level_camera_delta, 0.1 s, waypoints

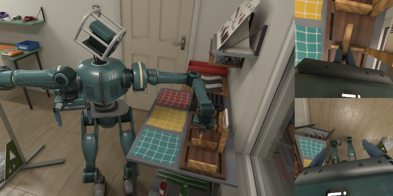R -293 528 660, 0 100 0, -99 0 -17, 110. L 320 740 853, 12 94 32, 93 0 -37, 11. Base. Camera 1629, 1 52 85, 100 -2 0

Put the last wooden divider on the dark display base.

R500500499 L501500466500502500489 B500500500
